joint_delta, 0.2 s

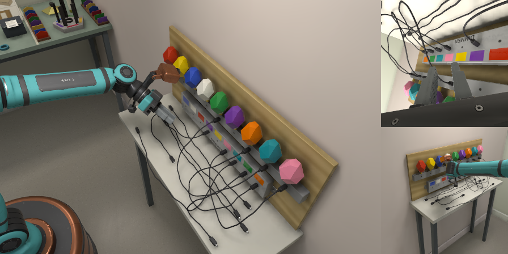R joints -25 1 106 -60 56 62, 751 143 999, 68 -48 -55, 32 87 -36, 22. Camera 682 -624 1761, 13 68 -72, 98 -18 0

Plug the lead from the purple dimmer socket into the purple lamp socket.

R503512484519567583500
